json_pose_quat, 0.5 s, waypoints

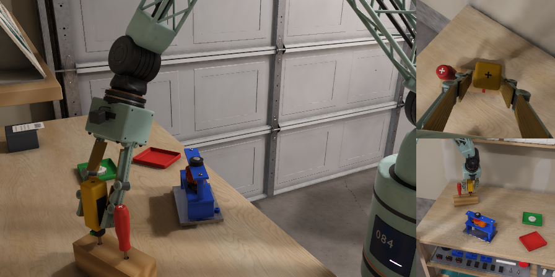R 808 -235 1014, 38 19 -91, 45 -89 0, 68. Camera 932 542 1482, -42 -83 -37, -89 45 0
{"arm": {"position": [0.808, -0.235, 1.014], "rotation": [0.052, -0.949, -0.228, -0.210], "gripper": 0.068}}

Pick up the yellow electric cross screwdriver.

{"arm": {"position": [0.808, -0.235, 1.013], "rotation": [0.049, -0.949, -0.232, -0.210], "gripper": 0.032}}
